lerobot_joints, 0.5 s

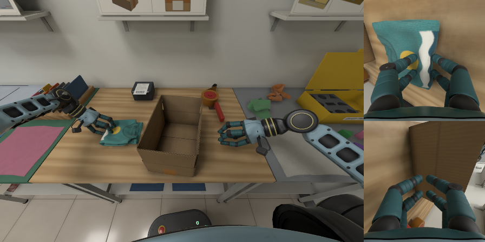R joints -39 65 35 134 112 -61 -52, 365 -206 122, 26 78 -57, 18 54 82, 5, tips 19 -10 131, 19 11 131, -19 11 131, -19 -10 131. L joints 97 46 -122 60 -41 72 80, 550 293 24, -8 -48 -87, 13 87 -49, 26, tips 19 21 131, 19 -21 132, -19 -23 131, -19 21 131. Torso joints 636. Base. Head -9 49. Camera 130 -12 513, 65 -10 -75, -15 -99 0
{"right_j1.pos": -38.5, "right_j2.pos": 64.5, "right_j3.pos": 35.3, "right_j4.pos": 134.1, "right_j5.pos": 112.3, "right_j6.pos": -60.8, "right_j7.pos": -52.2, "right_grip.pos": 4, "right_thumb_x.pos": 18.6, "right_thumb_y.pos": -10.3, "right_thumb_z.pos": 131.3, "right_index_x.pos": 18.6, "right_index_y.pos": 10.6, "right_index_z.pos": 131.0, "right_middle_x.pos": -18.6, "right_middle_y.pos": 10.6, "right_middle_z.pos": 131.2, "right_ring_x.pos": -18.6, "right_ring_y.pos": -10.4, "right_ring_z.pos": 130.9, "left_j1.pos": 97.2, "left_j2.pos": 46.3, "left_j3.pos": -122.3, "left_j4.pos": 60.1, "left_j5.pos": -40.6, "left_j6.pos": 72.2, "left_j7.pos": 80.3, "left_grip.pos": 23, "left_thumb_x.pos": 18.5, "left_thumb_y.pos": 20.7, "left_thumb_z.pos": 131.2, "left_index_x.pos": 18.6, "left_index_y.pos": -21.2, "left_index_z.pos": 131.5, "left_middle_x.pos": -18.6, "left_middle_y.pos": -23.2, "left_middle_z.pos": 131.1, "left_ring_x.pos": -18.6, "left_ring_y.pos": 21.1, "left_ring_z.pos": 130.9, "t1.pos": 635.9, "forward.pos": 0.0, "left.pos": 0.0, "turn_left.pos": 0.0, "pan.pos": -8.6, "tilt.pos": 48.7}

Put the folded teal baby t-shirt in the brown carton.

{"right_j1.pos": -38.5, "right_j2.pos": 64.6, "right_j3.pos": 35.2, "right_j4.pos": 134.0, "right_j5.pos": 112.3, "right_j6.pos": -60.7, "right_j7.pos": -52.3, "right_grip.pos": 4, "right_thumb_x.pos": 18.6, "right_thumb_y.pos": -10.3, "right_thumb_z.pos": 131.4, "right_index_x.pos": 18.6, "right_index_y.pos": 11.0, "right_index_z.pos": 131.3, "right_middle_x.pos": -18.6, "right_middle_y.pos": 10.9, "right_middle_z.pos": 131.2, "right_ring_x.pos": -18.6, "right_ring_y.pos": -10.7, "right_ring_z.pos": 130.5, "left_j1.pos": 97.4, "left_j2.pos": 45.7, "left_j3.pos": -123.7, "left_j4.pos": 60.4, "left_j5.pos": -39.4, "left_j6.pos": 71.0, "left_j7.pos": 80.0, "left_grip.pos": 6, "left_thumb_x.pos": 18.5, "left_thumb_y.pos": 11.5, "left_thumb_z.pos": 131.3, "left_index_x.pos": 18.6, "left_index_y.pos": -10.7, "left_index_z.pos": 131.5, "left_middle_x.pos": -18.6, "left_middle_y.pos": -14.5, "left_middle_z.pos": 131.2, "left_ring_x.pos": -18.6, "left_ring_y.pos": 13.2, "left_ring_z.pos": 131.6, "t1.pos": 635.9, "forward.pos": 0.1, "left.pos": 0.0, "turn_left.pos": 0.0, "pan.pos": -8.6, "tilt.pos": 48.7}
